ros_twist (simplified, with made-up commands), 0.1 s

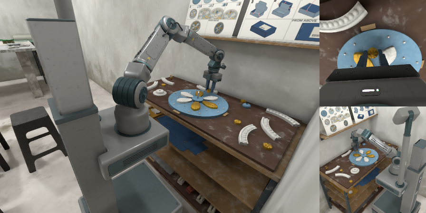R 653 15 72, 0 1 -100, -8 -100 -1, 31. Base. Camera -199 -502 458, 55 68 -49, 78 -62 2

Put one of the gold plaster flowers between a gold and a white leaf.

twist: {linear: {x: -0.004, y: 0.008, z: -0.001}, angular: {x: 0.00, y: 0.00, z: 0.00}}
gripper: {position: 0.021}
cmd_vel: {linear: {x: 0.000, y: 0.000}, angular: {z: 0.00}}
